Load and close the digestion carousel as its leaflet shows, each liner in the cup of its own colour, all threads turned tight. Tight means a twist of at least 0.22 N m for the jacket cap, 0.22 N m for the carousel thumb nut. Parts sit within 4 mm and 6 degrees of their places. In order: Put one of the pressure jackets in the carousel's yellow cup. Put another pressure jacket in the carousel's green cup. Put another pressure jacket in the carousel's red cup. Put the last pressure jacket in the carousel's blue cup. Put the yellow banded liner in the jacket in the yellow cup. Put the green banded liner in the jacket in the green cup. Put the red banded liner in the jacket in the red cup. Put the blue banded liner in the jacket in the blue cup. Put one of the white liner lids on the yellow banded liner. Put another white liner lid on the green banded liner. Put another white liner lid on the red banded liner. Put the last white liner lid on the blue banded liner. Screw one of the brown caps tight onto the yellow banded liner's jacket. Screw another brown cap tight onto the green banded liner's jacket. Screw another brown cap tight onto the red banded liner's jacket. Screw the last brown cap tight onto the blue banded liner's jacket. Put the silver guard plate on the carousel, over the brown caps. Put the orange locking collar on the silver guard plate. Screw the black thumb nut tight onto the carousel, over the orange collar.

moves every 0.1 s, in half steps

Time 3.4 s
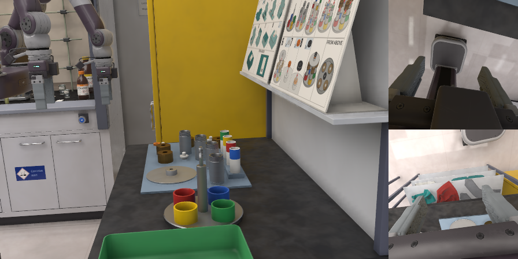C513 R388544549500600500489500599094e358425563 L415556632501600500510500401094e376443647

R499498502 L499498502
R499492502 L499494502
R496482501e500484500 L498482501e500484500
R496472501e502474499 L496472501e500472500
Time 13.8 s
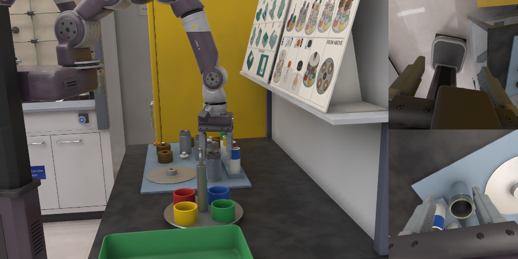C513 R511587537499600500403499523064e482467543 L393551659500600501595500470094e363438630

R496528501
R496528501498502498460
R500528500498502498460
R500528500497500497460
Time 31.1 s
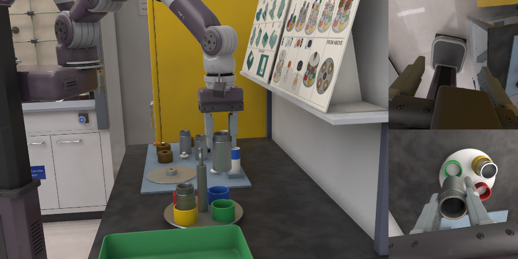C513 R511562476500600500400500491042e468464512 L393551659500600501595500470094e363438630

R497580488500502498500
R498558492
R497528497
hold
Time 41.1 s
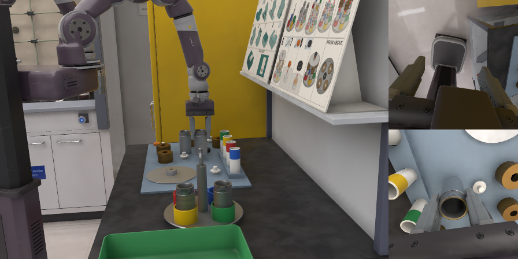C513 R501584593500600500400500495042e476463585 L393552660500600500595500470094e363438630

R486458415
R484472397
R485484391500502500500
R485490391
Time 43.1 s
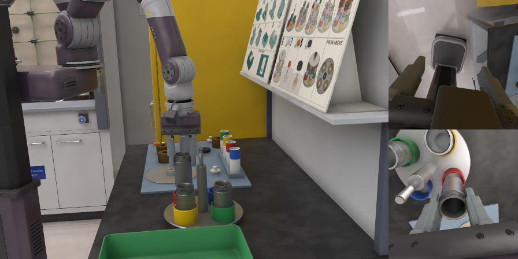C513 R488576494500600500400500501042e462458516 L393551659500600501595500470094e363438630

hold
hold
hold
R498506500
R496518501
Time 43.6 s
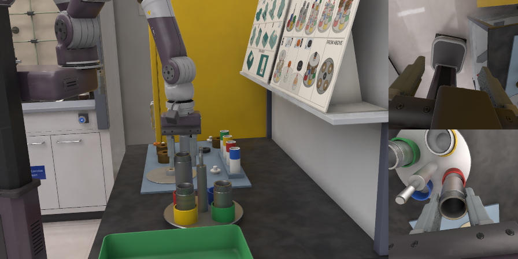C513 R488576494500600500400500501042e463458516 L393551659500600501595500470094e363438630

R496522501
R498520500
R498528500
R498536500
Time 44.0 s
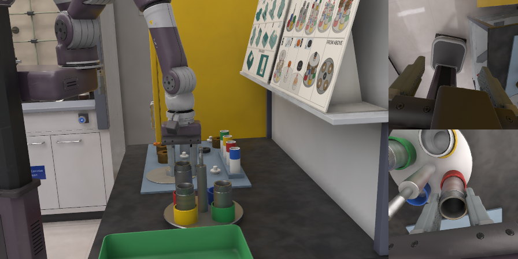C513 R488583494500600500400500501042e464464515 L393551659500600501595500470094e363438630

R498532500
R498520500
R498506500
hold
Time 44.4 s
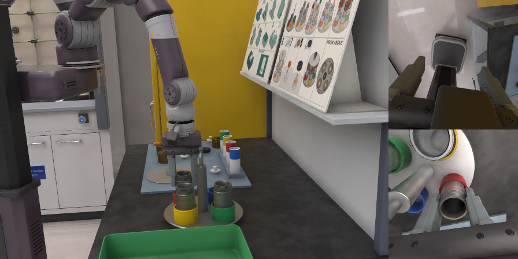C513 R488588494500600500400500501042e465468514 L393551659500600501595500470094e363438630

hold
hold
R498496500
hold
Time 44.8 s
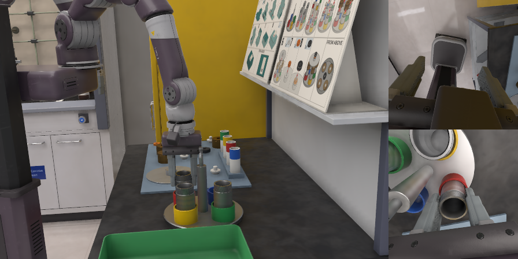C513 R488588494500600500400500501042e465468514 L393552659500600501595500470094e363438630

hold
hold
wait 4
R498498500500500500514
hold
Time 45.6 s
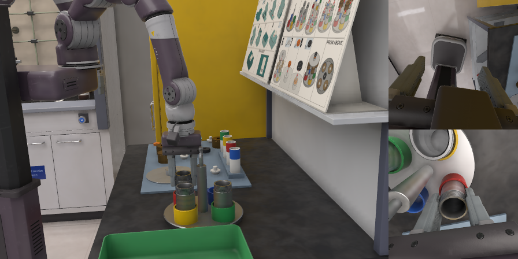C513 R488588494500600500400500501042e465468514 L393551659500600501595500470094e363438630

hold
hold
hold
hold
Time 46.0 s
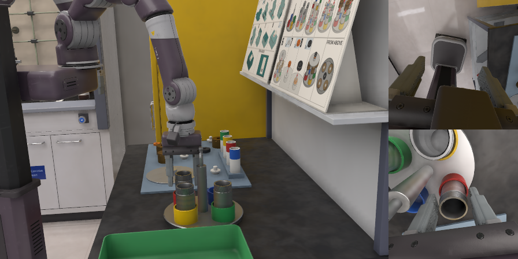C513 R488588494500600500400500501054e465468514 L393552659500600501595500470094e363438630

hold
hold
R498492500
R498472500
R498446502
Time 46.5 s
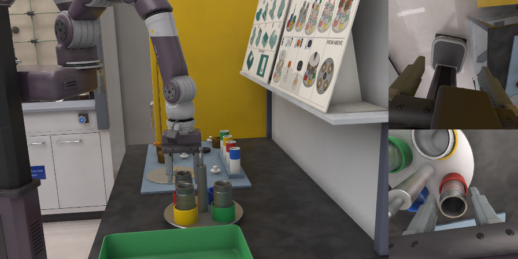C513 R488586494500600500400500501056e465466514 L393552659500600501595500470094e363438630

R498418502
R498400500
R498394502500500500500
R499404516500500500507
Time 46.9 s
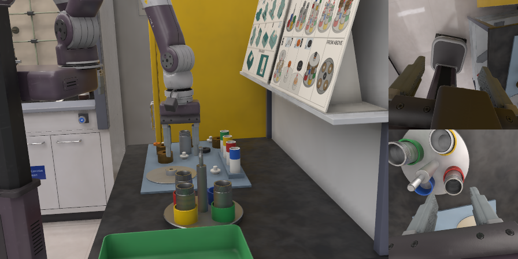C513 R488566494501600499400501501056e460450519 L393552659500600501595500470094e363438630

R501442553
R504478585
R505502601
R505512607502498502500
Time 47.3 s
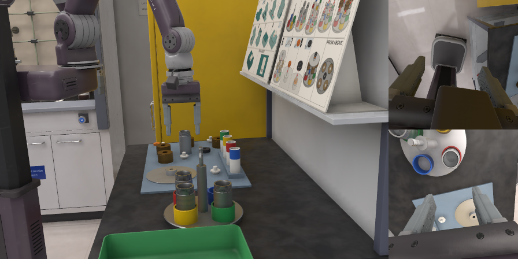C513 R489559510501600499400501501063e459442530 L393552659500600501595500470094e363438630

R503516608
R498516607
R498514607
R498514607502498500500
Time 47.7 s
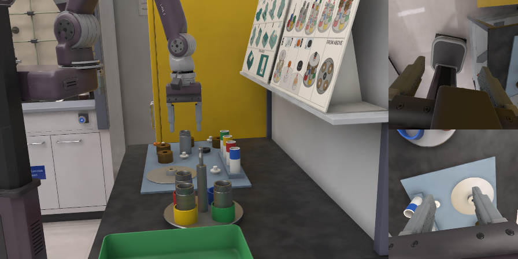C513 R490563533500600499400500500063e464442542 L393552659500600501595500470094e363438630

R498516607
R498516607
R496516605
R496516605502498500500
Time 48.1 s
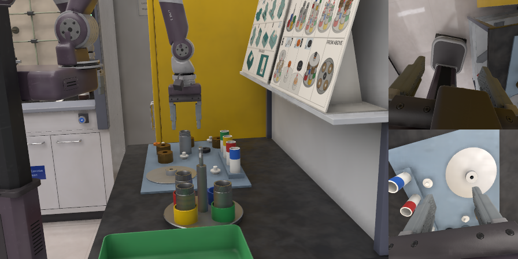C513 R490567556500600499400500499063e467444557 L393552659500600501595500470094e363438630

R496516605
R494516606
R492516606
R492516606502498500500
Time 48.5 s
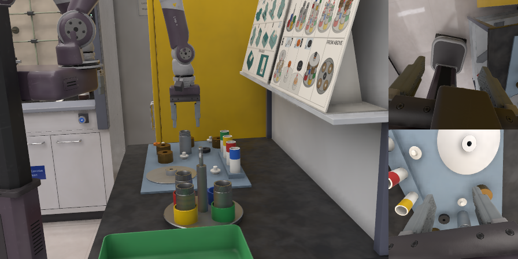C513 R490570576500600499400500498063e468447574 L393552659500600501595500470094e363438630

R492516606
R492516606
R490514604
R488514599
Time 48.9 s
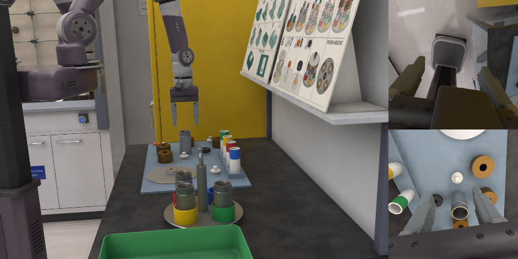C513 R488574601500600499400500498063e466452590 L393552659500600501595500470094e363438630

R491512582502498500500
R493510561
R495504532
hold
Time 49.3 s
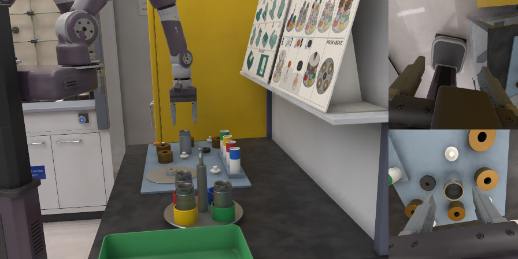C513 R487576615500600499400500497063e464455598 L393552660500600501595500470094e363438630

hold
hold
R496516501
R496536501
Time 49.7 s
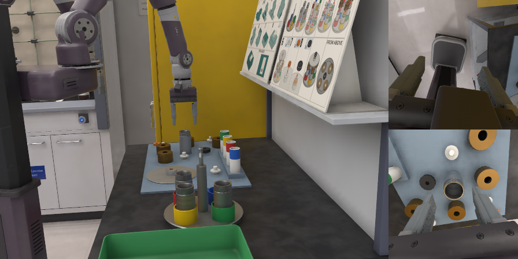C513 R487577615500600500400500497063e464456599 L393552659500600501595500470094e363438630

R496546501
R498546498
R495542497
R495534497502500500500
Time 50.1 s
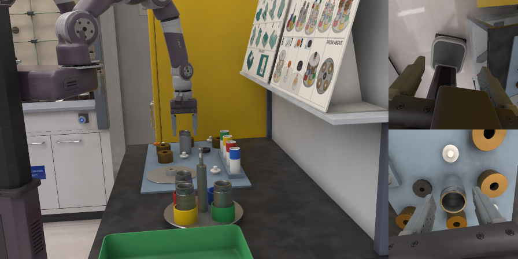C513 R487588615500600499400500497063e467465601 L393552660500600501595500470094e363438630

R498518498
R498504498
hold
R498498500500500500460
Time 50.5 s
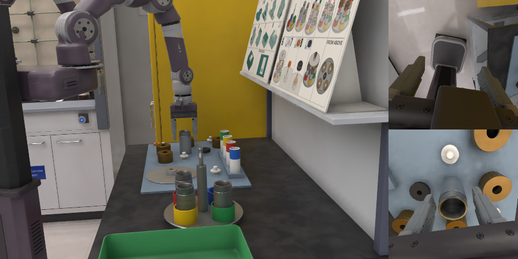C513 R487590615500600500400500497063e468468601 L393552659500600501595500470094e363438630

R498498498500500500460
R498498498500500500460
R498498498500500500490
R498498498500500500490
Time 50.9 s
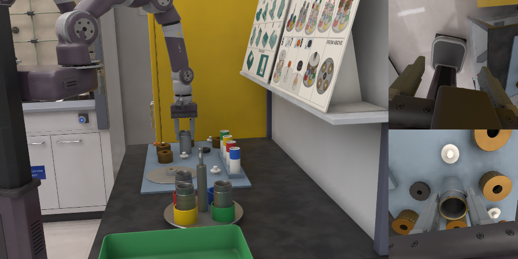C513 R487590615500600500400500497044e468468601 L393552659500600500595500470094e363438630

R498498498500500500490
hold
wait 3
R498472498
R498448490
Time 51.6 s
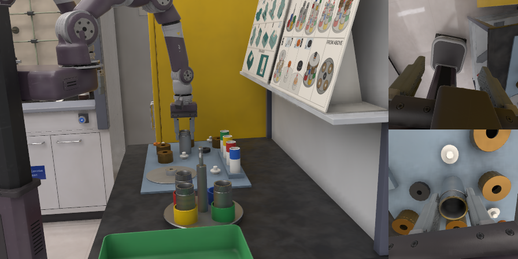C513 R487590615499600500400499497044e468466601 L393552659500600500595500470094e363438630

R506444460
R510452424500498500500
R516464404
R517476398500498500500
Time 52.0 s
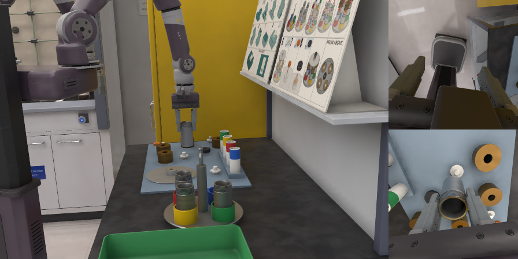C513 R490579602500600501400500496044e469456590 L393552659500600500595500470094e363438630

R517482396
R517482396498498498500
R517480396498498498500
R517480396500498500500
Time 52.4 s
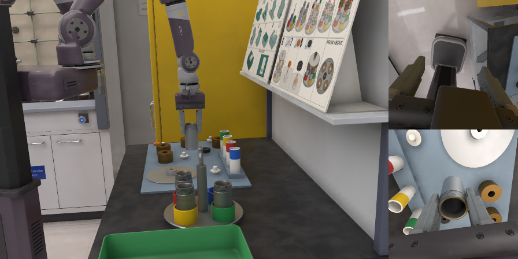C513 R494576579500600500400500494044e472453574 L393552659500600500595500470094e363438630

R519480396500498500500
R519482396
R519482396498496498500
R519482396
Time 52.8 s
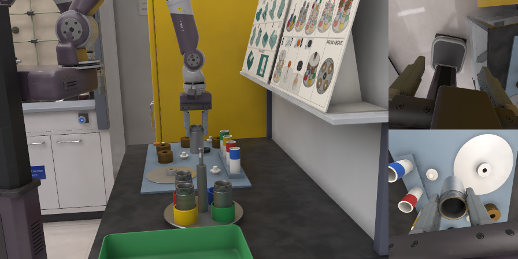C513 R498573560499600501400500493044e473451557 L393552659500600500595500470094e363438630

R519482396
R519482396500498500500
R519480396
R519480396498498498500
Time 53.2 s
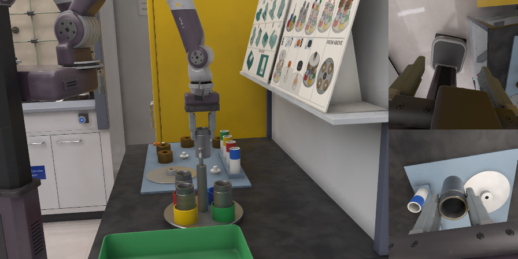C513 R502570534499600501400499491044e472451543 L393552659500600500595500470094e363438630

R519482396498498498500
R518482394500498498500
R518482394500498498500
R519484396
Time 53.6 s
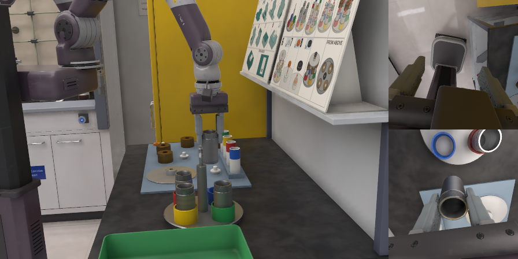C513 R507567512500600501401500489044e470454530 L393552659500600501595500470094e363438630

R519502406498498498500
R516524421498498498500
R508540453
R501544484
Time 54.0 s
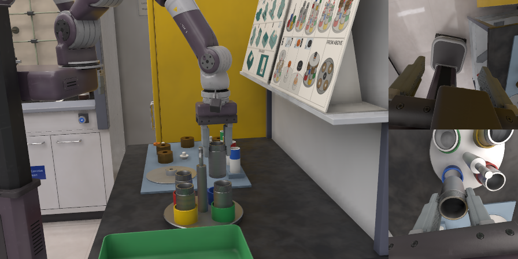C513 R510572496499600501401500488044e471463521 L393551659500600501595500470094e363438630

R498528500
hold
hold
hold
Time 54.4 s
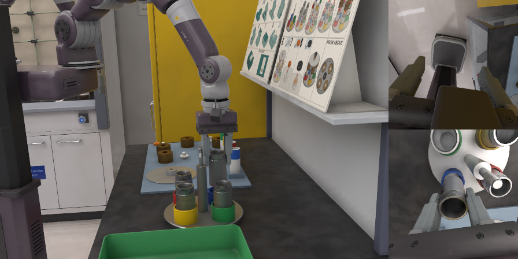C513 R510576496500600500401500488044e472466520 L393552659500600501595500470094e363438630

R500508500500498500500
R500520502
R500522502
R498520502
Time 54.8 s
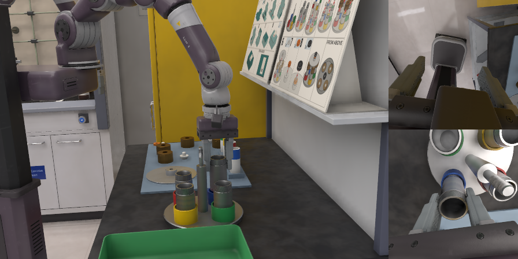C513 R510580496500600500401500487044e473469520 L393552659500600501595500470094e363438630

R497528503
R498536500
R498532500
R498518500
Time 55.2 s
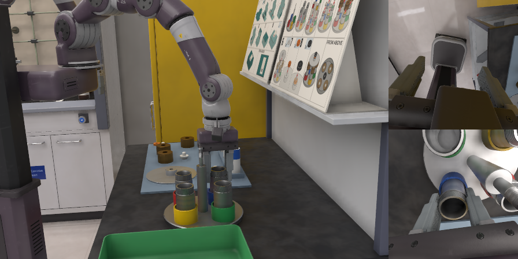C513 R510587496500600500401500487044e474476519 L393552659500600501595500470094e363438630

R498506500
hold
hold
hold
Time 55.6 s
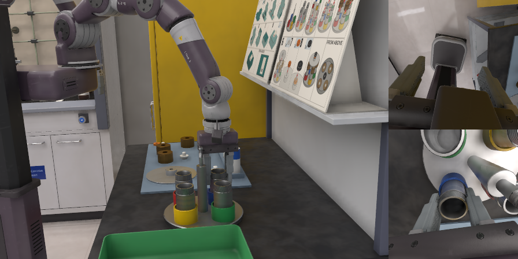C513 R510588496500600500401500487044e475476519 L393552659500600501595500470094e363438630

R500496500
hold
hold
hold
R498494500500500500500
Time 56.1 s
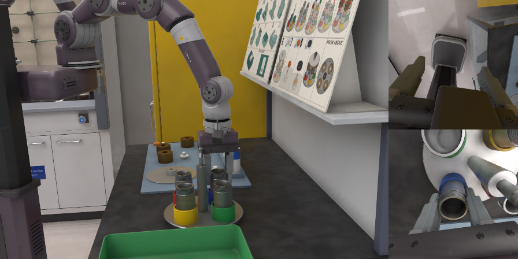C513 R510588496499600500401499487044e475476519 L393552659500600501595500470094e363438630

hold
hold
hold
R498494500500500498512
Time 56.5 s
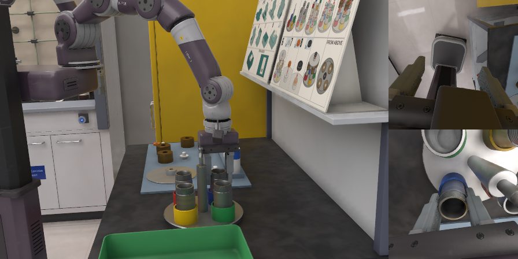C513 R510588496499600500401499487044e475476519 L393552659500600501595500470094e363438630

R498498500
R496498501500500500500
R496486501
R498464500500500500496
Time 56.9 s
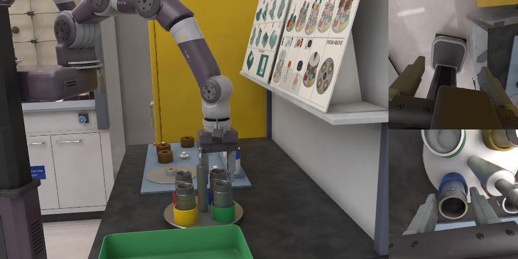C513 R510587496500600500401500487056e474475519 L393552659500600501595500470094e363438630

R501444514
R503432534
R505446562
R511474588
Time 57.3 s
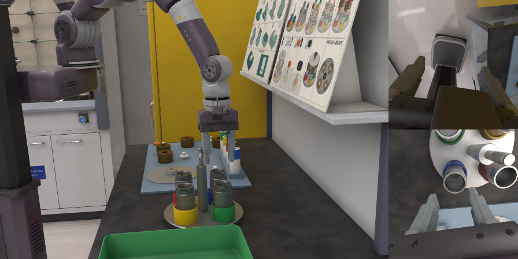C513 R511575503500600500401500487052e473464525 L393551659500600501595500470094e363438630

R513494601
R514500605
R512500604502498500500
R512498604
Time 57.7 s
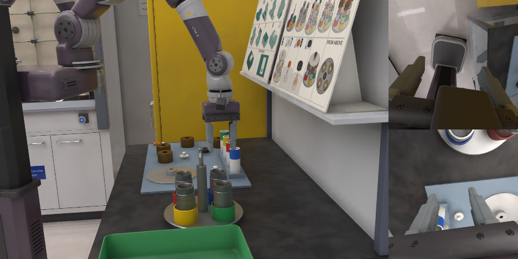C513 R515575525500600499401500487052e477460538 L393552659500600501595500470094e363438630

R512498604
R512498606
R512500606500498500500
R514500603
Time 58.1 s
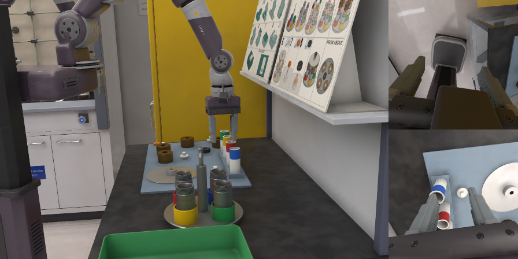C513 R518575548500600499401500486052e480459552 L393552659500600501595500470094e363438630

R514500603
R514500603
R514498603
R513498601502498500500
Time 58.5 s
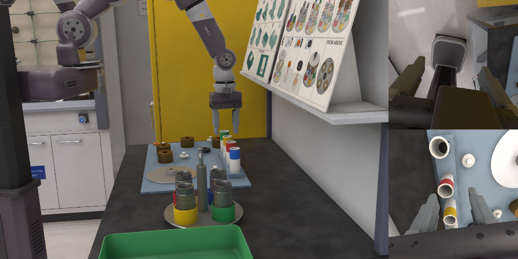C513 R522575570500600499401500486052e481461567 L393552659500600501595500470094e363438630

R509500592
R507498572
R503498544
R501498516
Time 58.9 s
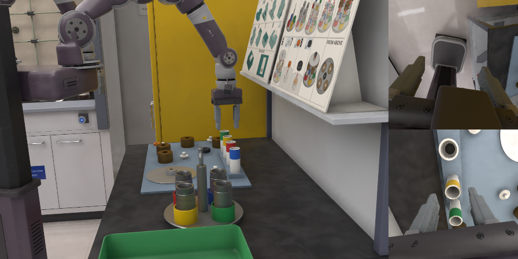C513 R524575586500600499401500485052e481463576 L393552660500600500595500470094e363438630

hold
R498498498
hold
R498510500
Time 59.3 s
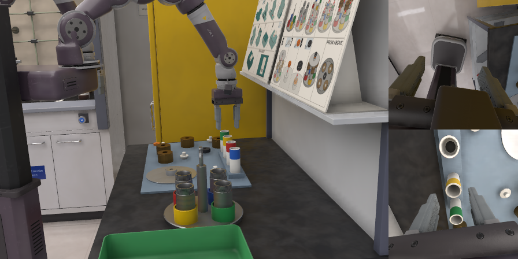C513 R524575586500600500401500485052e481464576 L393552659500600501595500470094e363438630

R496528501
R496538499502500500500
R498540498
R498528498
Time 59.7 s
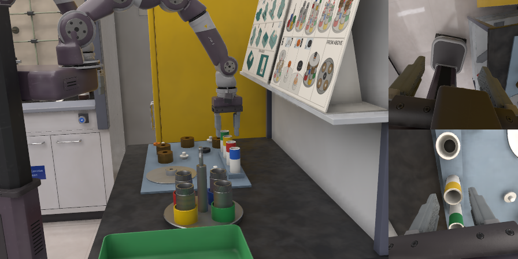C513 R524583587500600500401500485052e483470577 L393552659500600500595500470094e363438630

R498510498
hold
R498496498500500500460
R498496498500500500460
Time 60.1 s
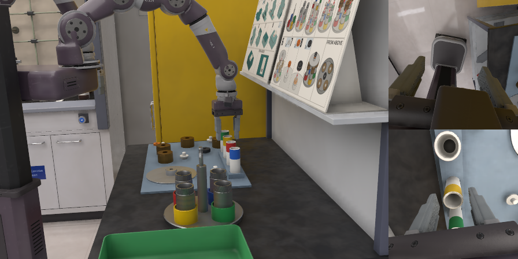C513 R524584587500600500401500485046e483471577 L393552659500600501595500470094e363438630

R498498498500500500460
R498498498500500500490
R498498498500500500490
R498498498500500500490
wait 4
R497472497
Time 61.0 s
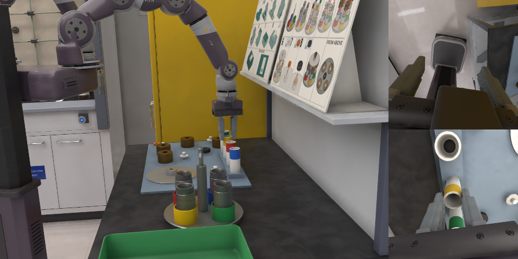C513 R524584586500600500401500485030e483471577 L393552659500600500595500470094e363438630

R497442495
R492416481
R487404466
R483404450
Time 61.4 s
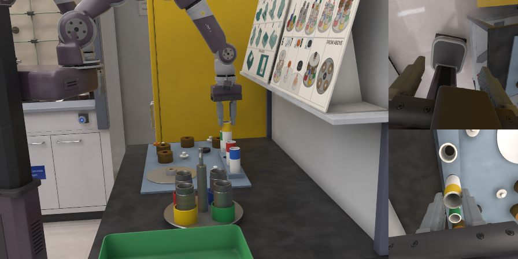C513 R523569583500600501401500485030e479458573 L393552660500600500595500470094e363438630

R478414437
R474438418
R469460404
R468472398
